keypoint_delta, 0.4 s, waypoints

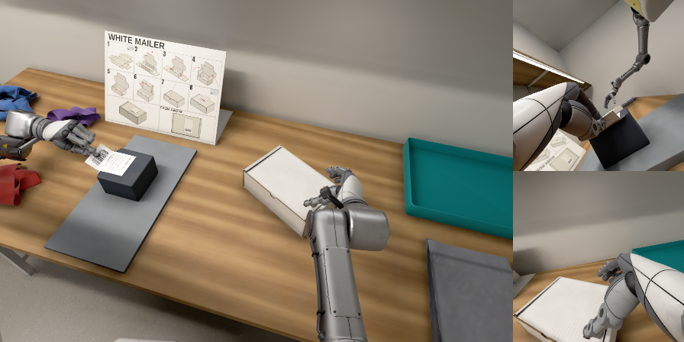R 180 625 492, -46 72 52, 66 -12 74, 95, tips 10 -5 134, 25 107 135, 7 106 135, -11 107 132. L -438 650 613, 76 61 -22, -59 79 17, 0, tips 18 -49 132, 18 -59 135, 7 -48 74, -11 -44 65. Base. Camera 754, 2 76 65, 100 -3 0

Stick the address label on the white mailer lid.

R499500500504499504498500497t500501500i500500500m500500500r500499500 L489441502498505502503498501t503471484i507535479m500500495r500498496 B500500500
